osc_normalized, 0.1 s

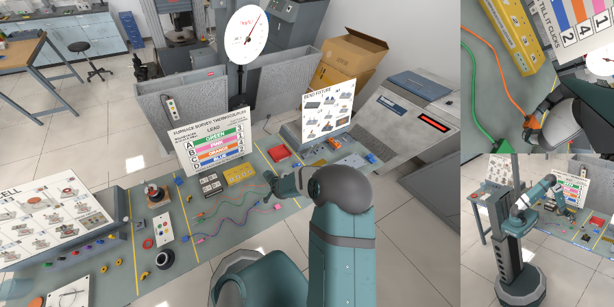R 337 478 43, 39 -1 -92, 3 100 0, 10, tips 15 29 124, 15 64 125, 7 45 64. Base. Head 65 55. Camera -29 239 848, 24 52 -82, 91 -42 0

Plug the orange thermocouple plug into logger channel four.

[-0.024, 0.002, 0.152, 0.003, 0.001, 0.016, 1.00, 0.000, 0.000, 0.000, 0.000, 0.000, 0.000, 0.000, 0.000, 0.000, 0.000, 0.000, 0.000, 0.000, 0.000]
